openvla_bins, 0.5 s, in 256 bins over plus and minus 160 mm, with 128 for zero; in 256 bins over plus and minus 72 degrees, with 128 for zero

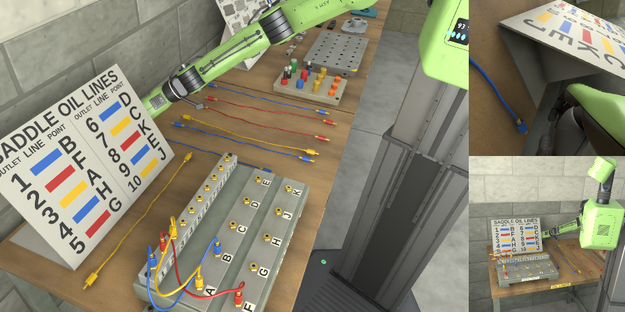R -295 -116 1123, -63 19 76, -57 55 -61, 14, tips 17 27 106, 17 68 107, 6 43 74, -10 40 66. Base. Camera 706, 3 -76 -65

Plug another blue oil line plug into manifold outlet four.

126 138 139 128 126 130 38 128 128 128 128 128 128 128 128 128 128 128 128 128 128 128
